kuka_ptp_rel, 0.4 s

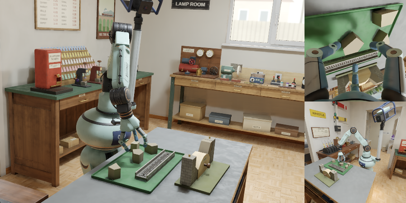R joints 39 31 111 32 47 -135, 387 -208 88, 12 34 -93, 30 88 36, 79, tips 0 -48 147, 41 24 147, -41 24 146. Torso joints 310. Base. Camera 1341 -1247 615, -63 75 -22, 76 65 6

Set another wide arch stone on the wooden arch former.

PTP_REL {A1 -0.02, A2 1.07, A3 -0.01, A4 0.53, A5 -0.89, A6 -0.75}
GRIP(79.9)
